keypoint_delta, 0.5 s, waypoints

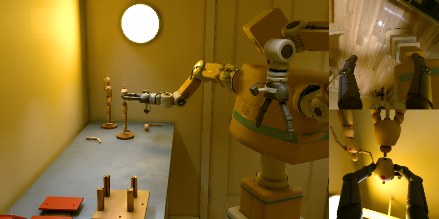R -212 422 2015, -96 -4 26, -26 0 -96, 37, tips 0 -26 145, 0 27 146. L 327 324 1073, 0 100 0, -38 0 93, 126, tips 0 75 146, 0 -74 147. Base. Camera 660, 0 24 97, 100 -1 0

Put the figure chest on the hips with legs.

R500511500496500486503500513t500533484i500453475 L500500500499500500500500501 B499501500
